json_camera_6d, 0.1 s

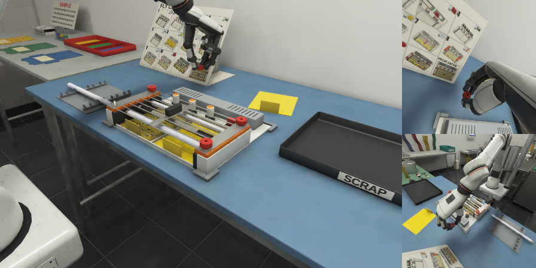R -3 -243 948, -3 87 49, 84 -24 49, 17, tips 22 46 176, 34 84 177, 9 86 178, -15 61 79, -31 59 72. Base. Camera 380, 1 -86 -50
{"arm": {"position": [-0.003, -0.243, 0.948], "rotation": [-0.543, -0.428, 0.723, 0.839, -0.242, 0.487], "gripper": 0.017, "thumb": [0.022, 0.046, 0.176], "index": [0.034, 0.084, 0.177], "middle": [0.009, 0.086, 0.178], "ring": [-0.015, 0.061, 0.079], "little": [-0.031, 0.059, 0.072]}, "base": [0.000, 0.000, 0.000]}

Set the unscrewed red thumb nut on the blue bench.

{"arm": {"position": [0.005, -0.216, 0.975], "rotation": [-0.306, -0.477, 0.824, 0.952, -0.142, 0.272], "gripper": 0.002, "thumb": [0.022, 0.060, 0.172], "index": [0.033, 0.079, 0.176], "middle": [0.009, 0.078, 0.175], "ring": [-0.015, 0.061, 0.079], "little": [-0.030, 0.059, 0.073]}, "base": [0.000, 0.000, 0.000]}
